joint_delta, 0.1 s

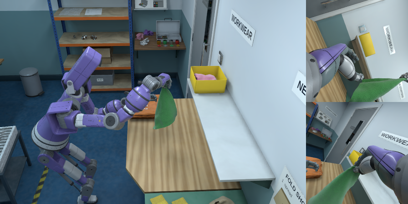R joints 123 24 -41 59 91 -73 -21, 656 -74 1311, 29 41 -86, 50 70 51, 0, tips 15 42 125, 21 52 126, 4 49 126, -13 47 122. L joints 35 9 -1 114 48 -19 70, 585 134 1083, 53 -78 34, -83 -56 0, 50, tips 14 -15 124, 21 -79 126, 4 -79 126, -12 -80 122. Torso joints 416. Base. Camera 492 -1473 2141, 5 83 -56, 100 -6 1

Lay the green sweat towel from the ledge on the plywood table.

R500497510487519484473500t506542475i497474486m501486491 L509515491489517507499501t500500500i500500500m500500500r500500500 B500500500
